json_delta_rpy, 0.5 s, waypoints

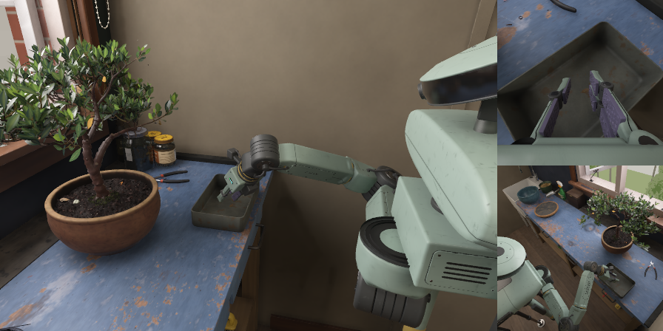R 618 -326 48, 49 -42 -76, -64 -77 1, 32. Camera 381 489 535, 19 -89 -42, -98 -22 1

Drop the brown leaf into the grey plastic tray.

{"arm": {"position": {"x": -23.6, "y": 20.0, "z": 96.9}, "rotation": {"roll": 0.0, "pitch": 0.5, "yaw": 0.0}, "grip": 0.55}}
